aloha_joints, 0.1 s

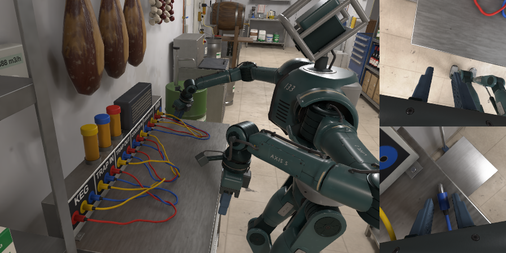R joints 80 54 -96 71 69 -59 55, 599 -443 24, 35 -19 -92, -50 -86 -1, 32. L joints 97 103 -93 138 87 -87 36, 286 379 142, 14 0 -99, 1 -100 0, 32. Torso joints 440. Base. Camera 273 1003 647, 16 -90 -42, -98 -19 3
[1.698, 1.792, -1.629, 2.409, 1.520, -1.522, 0.629, 0.29, 1.388, 0.945, -1.677, 1.233, 1.210, -1.026, 0.965, 0.29, 0.440, 0.000, 0.000, 0.000]

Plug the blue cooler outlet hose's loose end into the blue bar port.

[1.698, 1.792, -1.629, 2.409, 1.520, -1.521, 0.629, 0.29, 1.367, 0.937, -1.677, 1.219, 1.203, -1.006, 0.969, 0.29, 0.440, 0.000, 0.000, 0.000]
